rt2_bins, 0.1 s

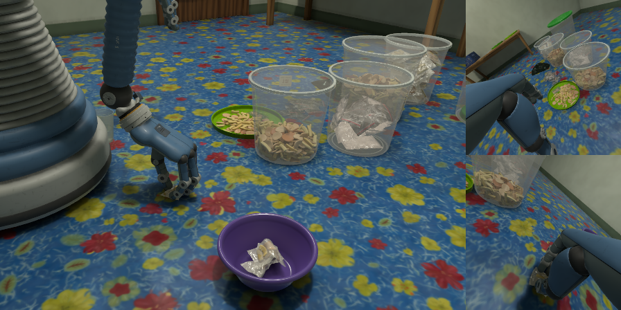R 390 -349 28, 0 0 -100, 66 -75 0, 21, tips 27 49 198, 37 95 200, 7 97 200, -22 84 194. L 503 17 405, 0 0 -100, -100 0 0, 154, tips 26 17 196, 37 -167 198, 7 -168 200, -22 -169 194. Camera -35 -1237 679, 50 71 -49, 82 -57 1

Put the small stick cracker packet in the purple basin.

0 128 128 128 128 128 128 238 128 129 128 128 127 128 128 127 128 128 128 128 128 128 128 128 128 128 0 128 128 128 128 128 128 128 128 128 128 128 128
